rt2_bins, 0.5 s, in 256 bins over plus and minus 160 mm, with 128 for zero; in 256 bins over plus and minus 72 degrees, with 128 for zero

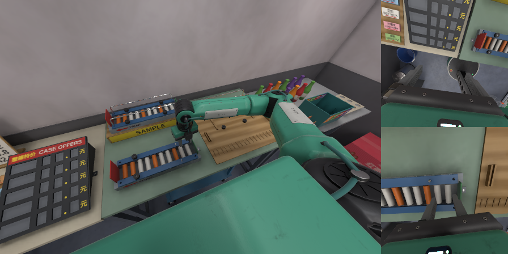R 461 -136 940, 0 1 -100, 10 -99 -1, 41. L 352 413 1173, 0 0 -100, 0 -100 0, 110. Base. Head -22 50. Camera 125 -28 1476, 59 -24 -77, -37 -93 0

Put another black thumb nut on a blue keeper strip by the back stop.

0 142 66 123 128 128 165 160 128 128 128 128 128 128 0 128 128 128 128 128
